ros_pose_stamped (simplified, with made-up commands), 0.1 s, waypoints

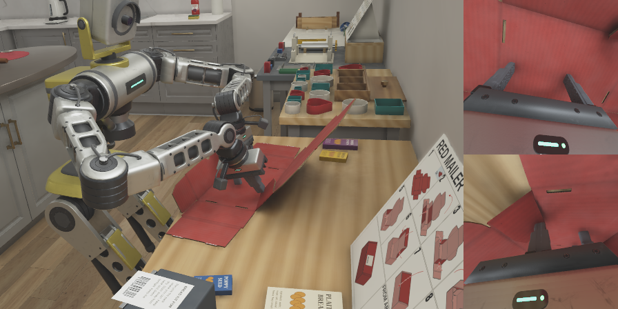R 466 -99 40, 34 42 -84, -94 17 -29, 0. L 399 29 17, 21 -4 -98, -18 -98 0, 99. Base. Camera 678 -1076 570, -25 88 -40, 97 25 -5
right_pose: {position: {x: 0.4663, y: -0.0990, z: 0.0400}, orientation: {x: -0.643, y: 0.712, z: 0.047, w: 0.278}}
right_gripper: {position: 0.0000}
left_pose: {position: {x: 0.3993, y: 0.0290, z: 0.0166}, orientation: {x: 0.990, y: -0.091, z: 0.107, w: 0.010}}
left_gripper: {position: 0.0994}
base: {forward: 0.0000, left: 0.0000, turn_left: 0.000}

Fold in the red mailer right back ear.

right_pose: {position: {x: 0.4507, y: -0.1113, z: 0.0509}, orientation: {x: -0.642, y: 0.713, z: 0.050, w: 0.279}}
right_gripper: {position: 0.0004}
left_pose: {position: {x: 0.3979, y: 0.0293, z: 0.0081}, orientation: {x: 0.991, y: -0.091, z: 0.102, w: 0.011}}
left_gripper: {position: 0.0995}
